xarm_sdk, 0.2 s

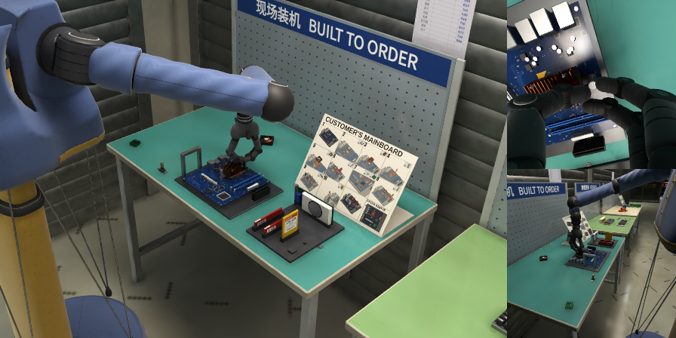R 683 -302 58, 1 1 -100, 88 -47 0, 0, tips 0 -12 161, 15 15 163, -15 -1 156. Base. Camera -777 -1670 1309, 62 56 -54, 67 -74 1
arm.set_servo_cartesian([683.1, -302.3, 57.6, 179.9, -0.7, 61.7])
arm.set_gripper_position(0)
arm.move_thumb(0.0, -12.3, 161.2)
arm.move_index(15.2, 14.6, 163.2)
arm.move_middle(-15.2, -1.2, 156.4)
base.move(0.0, 0.0, 0.0)

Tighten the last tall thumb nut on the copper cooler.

arm.set_servo_cartesian([685.9, -304.1, 56.2, 179.9, -0.8, 72.7])
arm.move_thumb(0.0, -14.3, 161.2)
arm.move_index(15.2, 16.6, 163.2)
arm.move_middle(-15.2, 0.8, 156.5)
